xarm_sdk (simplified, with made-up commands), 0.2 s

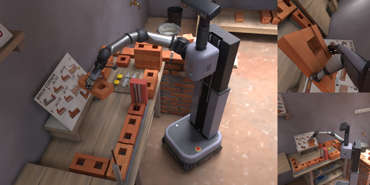R 681 -212 331, 7 -19 -98, 93 37 -1, 81, tips 13 -11 102, 18 99 97, 4 99 99, -10 99 97. Base. Camera 937 867 1344, -31 -62 -72, -86 51 -7
arm.set_servo_cartesian([680.8, -212.2, 331.3, -179.4, 11.9, 111.5])
arm.set_gripper_position(850)
arm.move_thumb(13.4, -10.8, 101.7)
arm.move_index(18.4, 99.5, 96.6)
arm.move_middle(4.1, 98.8, 98.9)
arm.move_ring(-9.7, 99.0, 96.8)
base.move(0.0, 0.0, 0.0)

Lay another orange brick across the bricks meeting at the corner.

arm.set_servo_cartesian([680.7, -212.1, 338.3, -180.0, 12.1, 111.4])
arm.move_thumb(9.5, 14.7, 104.8)
arm.move_index(18.0, 88.4, 100.7)
arm.move_middle(3.3, 89.6, 100.4)
arm.move_ring(-9.3, 93.7, 98.8)
